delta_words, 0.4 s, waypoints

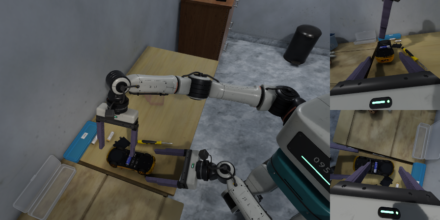R -168 676 402, -12 94 -32, -97 -4 25, 106. L -36 737 370, -94 26 23, 24 0 97, 105. Camera 778, 1 75 66, 100 -1 0

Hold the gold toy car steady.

R left 2 down 23 L left 37 down 14 away 9 tipaway 0 close 60
